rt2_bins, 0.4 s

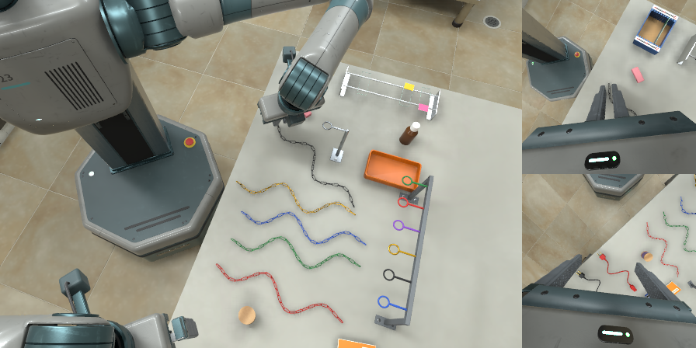R 640 63 177, 0 0 -100, 0 100 0, 128. L 247 446 50, -35 1 -94, 4 100 0, 15. Camera 678 240 797, -38 13 -92, 35 94 -1

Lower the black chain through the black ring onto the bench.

0 128 128 128 128 128 128 0 116 128 108 128 128 124 226
